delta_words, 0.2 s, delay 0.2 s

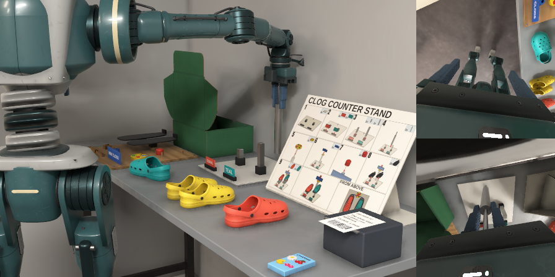R 227 283 1856, -1 100 1, 54 1 -84, 24. L -483 217 1710, 0 100 0, 100 0 -1, 110. Base. Camera 1294, 0 21 98, 100 1 0

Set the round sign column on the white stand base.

R right 4 down 3 away 2 tipaway 0 close 24 L right 0 B500500500
